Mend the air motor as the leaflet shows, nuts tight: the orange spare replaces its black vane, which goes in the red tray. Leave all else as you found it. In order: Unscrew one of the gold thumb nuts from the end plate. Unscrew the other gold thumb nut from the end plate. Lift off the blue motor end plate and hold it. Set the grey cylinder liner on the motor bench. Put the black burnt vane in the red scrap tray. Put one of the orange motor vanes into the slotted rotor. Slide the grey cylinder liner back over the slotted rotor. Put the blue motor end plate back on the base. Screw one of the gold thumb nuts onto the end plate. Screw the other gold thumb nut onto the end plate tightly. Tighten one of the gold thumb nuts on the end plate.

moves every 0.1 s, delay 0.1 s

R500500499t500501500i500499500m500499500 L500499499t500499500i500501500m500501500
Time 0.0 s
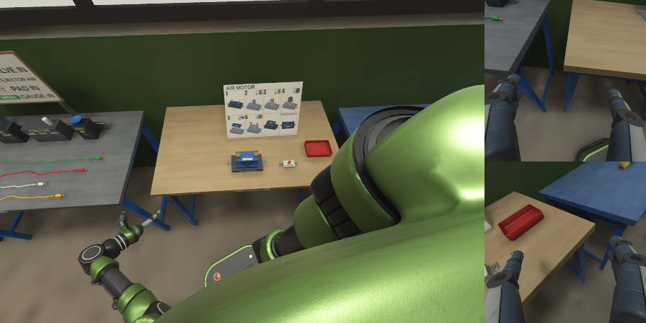C560 R608716339550551570576513437126t500425646i512574647m488574647e520656259 L385716304490558581599502510126t500575645i512426647m488426647e444658215 E472560

R499497502499496496500t500509500i500491500m500491500 L501497499501503506500t500491500i500509500m500509500
R497492506498491491500t500512500i500488500m500488500 L501494499502509515500t500488500i500512500m500512500
R493484513496483482500t500511500i500489500m500489500 L502491499504516528500t500489500i500511500m500511500
R490477519495476473500t500510499i500490499m500490499 L502487498505523540500t500489500i500511500m500511500
R487472524494472465500t500511500i500489500m500489500 L502484497506527548500t500489500i500511500m500511500
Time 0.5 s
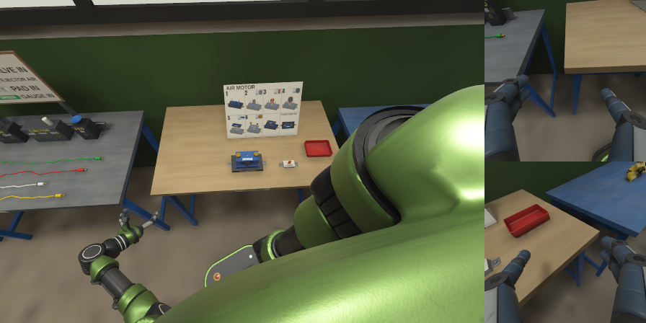C560 R606713342547547574584502446106t500438646i512561647m488561647e521656259 L385714304489554584598521500107t500563646i512439647m488439647e445658215 E472560

R486470526495471459500t500511500i500489500m500489500 L502482497504529552500t500489500i500511500m500511500
R484469527496472456500t500512500i500488500m500488500 L502482498502530552500t500489500i500511500m500511500
R483469527496473455500t500511500i500489500m500489500 L501482498500530550500t500489500i500511500m500511500
R481471526496474455500t500511500i500489500m500489500 L501483498499531548500t500489500i500511500m500511500
R478475525495475457500t500511500i500488500m500488500 L500483498498532546500t500489500i500511500m500511500
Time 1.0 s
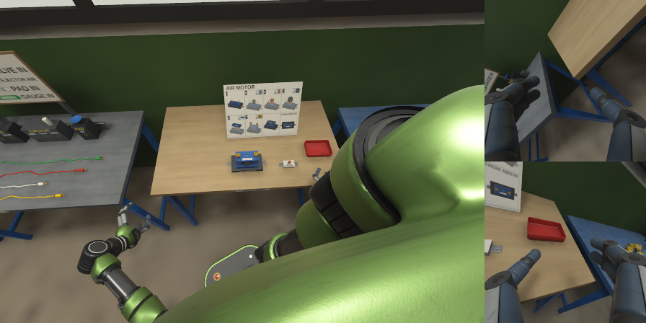C560 R600701353537528589583447482072t500455646i512544647m488544647e522656257 L386707304491542590553579469073t500546646i512455647m488455647e450658210 E472560

R473480522493475459500t500503500i500498500m500498500 L500483499497533545500t500489500i500511500m500511500
R469485519491474463500t500511498i500492499m500492499 L500483499496533544500t500490498i500508499m500508499
R466490516491472466500t500504500i500496500m500496500 L501483499494533544500t500497500i500503500m500503500
R464494513491471469500t500504500i500495500m500495500 L501483499492533544500t500491498i500507499m500507499
R463496512493470470500t500513497i500489498m500489498 L501483499490535544500t500500501i500501500m500501500
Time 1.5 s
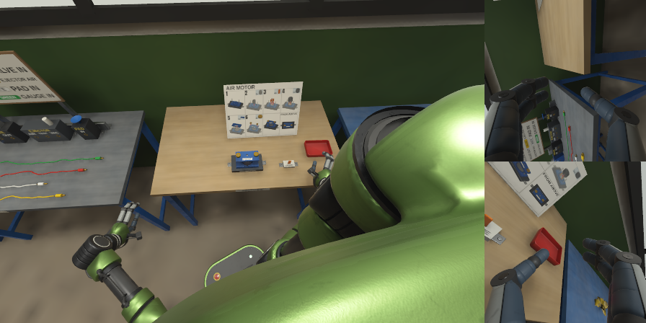C560 R587694362515523596542411514050t500466645i512534647m488534647e524655252 L386701304507546589478587456049t500533645i512467647m488467647e453657208 E472560

R462497512495470471500t500502500i500498500m500498500 L501483499488536544500
R461498512499469471500t500498500i500501500m500501500 L502484499486537544500
R460498512502469471500 L504484498485538545500t500502500
R459498510503469469500t500497501 L506485497483539545500
R458497507502469468500 L509487495481540546500
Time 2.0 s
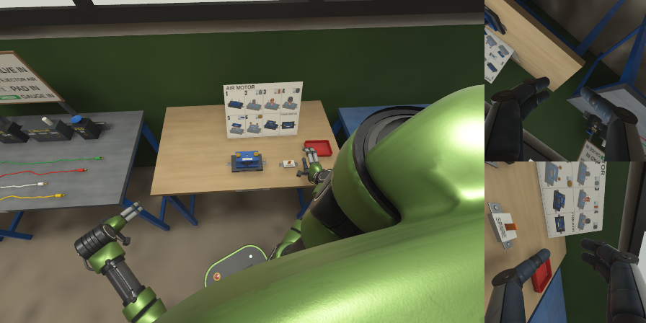C560 R570693367484527595492404526047t500468645i512531646m488531646e527656250 L387695303514568572414544474047t500533646i512468646m488468646e453657205 E472560

R456497504501469465500 L511488495478540545500
R455496501499469464500 L512490494476540544500
R454496499498468463500 L512491494476538539500
R454496497498467463500 L511492494477535533500
R454496497499464465500 L509494495480529526500
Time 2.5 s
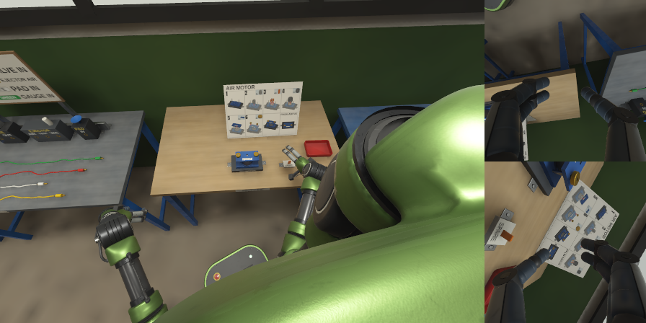C560 R551692369460542582438422510047t500467646i512532646m488532646e531655245 L391691300496591541404485525048t500533646i512468646m488468646e453656200 E472560

R454496497500462467500 L507496496484522518500
R454496497502460469500 L505498497489515511500
R453496495504459469500
R453496492507458467500 L501499499498503502500
R452496489509457464500
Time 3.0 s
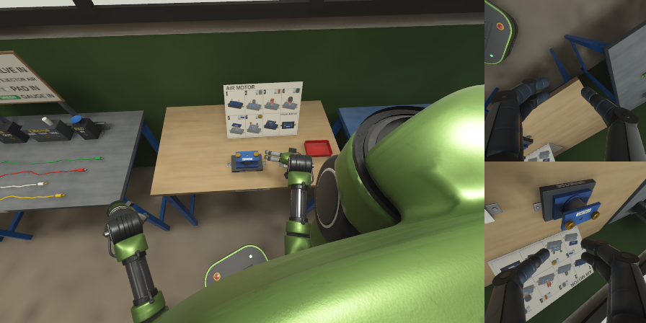C560 R532691367447564556415459467047t500467646i512532646m488532646e538655244 L393690299485595526419473552048t500533646i512468646m488468646e451656198 E472560

R452496486511457461500
R452496484511457458500
R454495483511457457500
R455495483509457458500
R459496484506460463500
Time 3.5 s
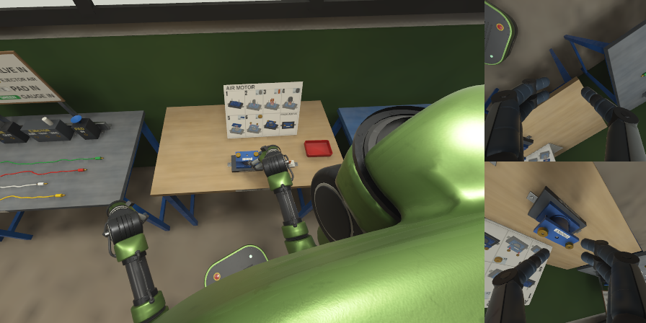C560 R513690361463585537444511418047t500467646i512532646m488532646e547655243 L393690299484595526419472552048t500533646i512468646m488468646e451656198 E472560

R464497486503464468500
R472498489501471475500
R479498491500478482500
R487498494499485489500
hold
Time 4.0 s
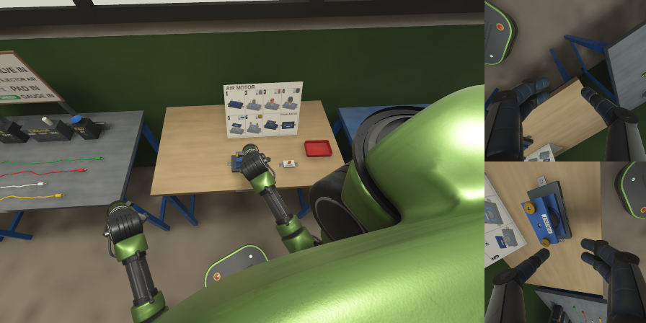C560 R500690356485595529493528404047t500467646i512532646m488532646e551656249 L393690299484595526419472552048t500533646i512468646m488468646e451656198 E472560

hold
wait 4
L501499499
R501499498 L501499498
hold
hold
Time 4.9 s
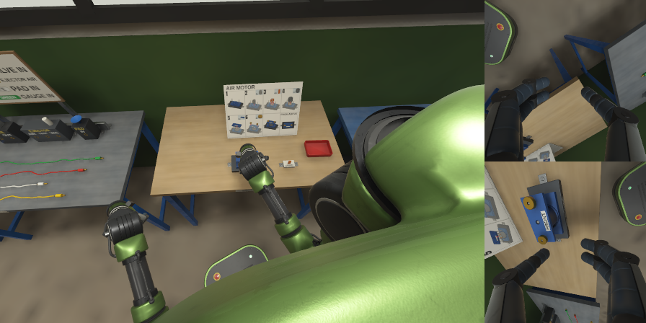C560 R499689355487595527498527404047t500467646i512532646m488532646e551656251 L393689299484595526419472552048t500533646i512468646m488468646e451656197 E472560

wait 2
B501499495
B504495484
B509490468
B513485453
R502502503500500500500 B516481440
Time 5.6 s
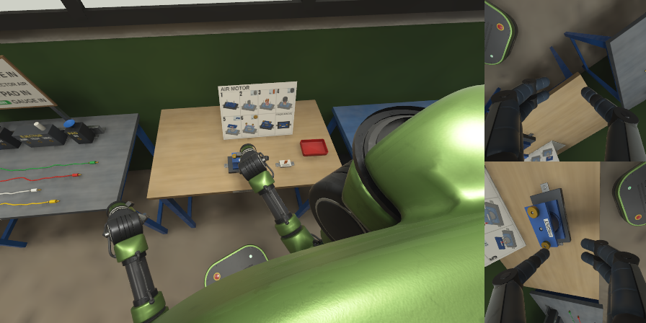C560 R500689356487595528498528404047t500467646i512532646m488532646e552656252 L393690299485595527419472552048t500533646i512468646m488468646e452656199 E472560

B518478432
B520477427
B519478427
B518479432
R501498497 B515482441
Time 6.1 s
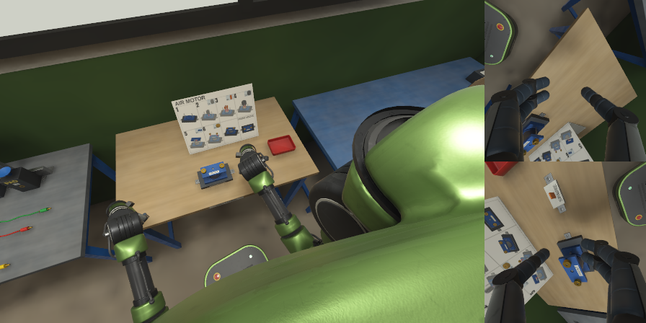C560 R499690355487595527498527404047t500467646i512532646m488532646e551656250 L393690298484595526419473552048t500533646i512468646m488468646e451656197 E472560

B512485453
B508490467
B505495484
hold
hold
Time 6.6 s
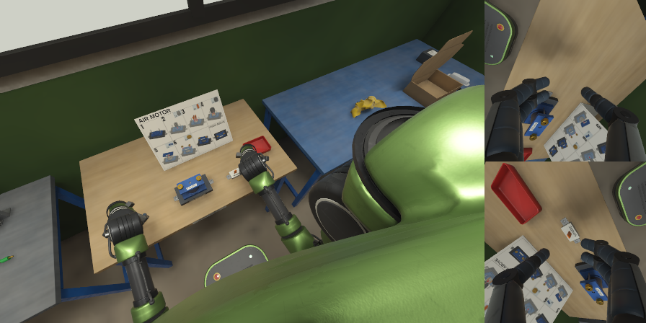C560 R499690354487595527498527404047t500467646i512532646m488532646e550656249 L393689298484595526419472552048t500533646i512468646m488468646e450656196 E472560

hold
hold
hold
hold
hold
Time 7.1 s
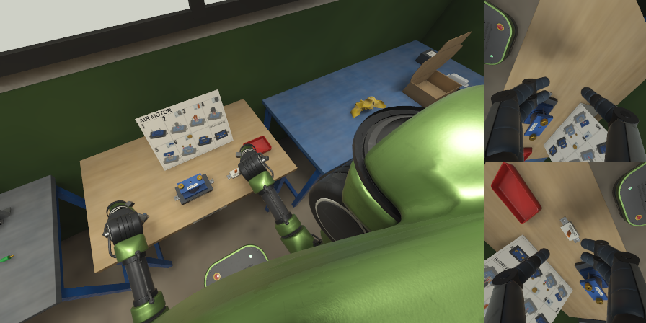C560 R499689355487595528498528404047t500467646i512532646m488532646e551656251 L393689299484595526419472552048t500533646i512468646m488468646e452656198 E472560

hold
hold
E506500
E526498
E557496
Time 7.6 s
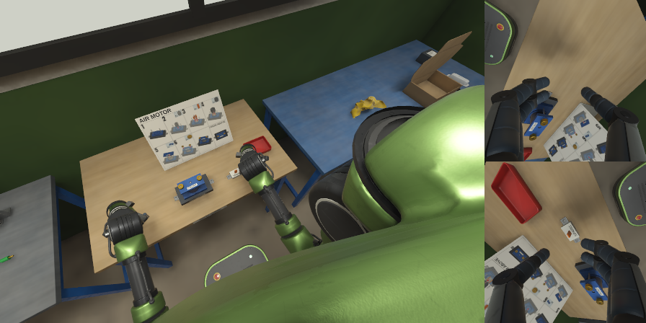C560 R500689355487595528498528404047t500467646i512532646m488532646e551656250 L393689299485595526419472552048t500533646i512468646m488468646e451656198 E472560

E585494
E597494
E587495
E558497
hold
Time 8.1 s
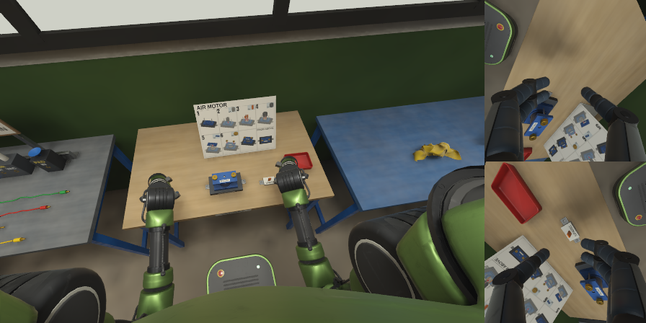C559 R545690345498595530462527412047t500467646i512532646m488532646e554657229 L426690332495595530445472579048t500533646i512468646m488468646e442656217 E494558

hold
hold
hold
hold
hold
L513502504498504501500
